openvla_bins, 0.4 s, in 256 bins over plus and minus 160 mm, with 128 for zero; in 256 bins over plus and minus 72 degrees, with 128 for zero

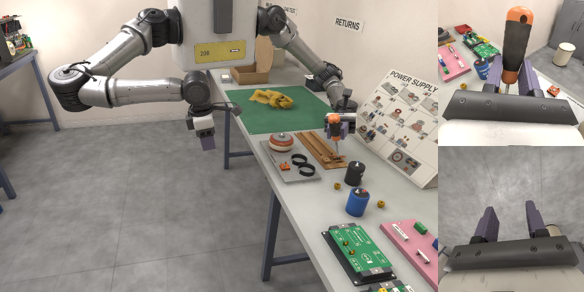R -34 -17 831, 15 79 59, 12 58 -81, 46. L 369 -43 867, -50 46 -73, -84 -7 53, 29. Base. Camera 1429, 0 -85 -52

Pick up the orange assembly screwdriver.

201 110 120 117 69 74 126 127 128 128 127 128 128 39 128 128 128
